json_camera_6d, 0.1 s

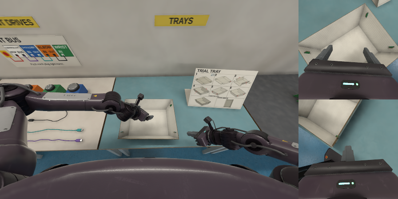R 241 204 593, -46 19 87, 78 -38 50, 0. L -27 79 632, 37 12 92, 77 51 -38, 100. Base. Head 0 54. Camera 704, 0 -59 -81
{"right": {"position": [0.241, 0.204, 0.593], "rotation": [-0.425, -0.905, -0.023, 0.781, -0.379, 0.497], "gripper": 0.000}, "left": {"position": [-0.027, 0.079, 0.632], "rotation": [0.516, -0.851, -0.098, 0.773, 0.511, -0.376], "gripper": 0.100}, "base": [0.000, 0.000, 0.000], "head": [0.002, 0.942]}

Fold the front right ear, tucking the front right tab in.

{"right": {"position": [0.254, 0.188, 0.588], "rotation": [-0.532, -0.842, -0.087, 0.701, -0.495, 0.513], "gripper": 0.040}, "left": {"position": [-0.066, 0.067, 0.617], "rotation": [0.499, -0.862, -0.089, 0.790, 0.494, -0.363], "gripper": 0.110}, "base": [0.000, 0.000, 0.000], "head": [0.005, 0.942]}
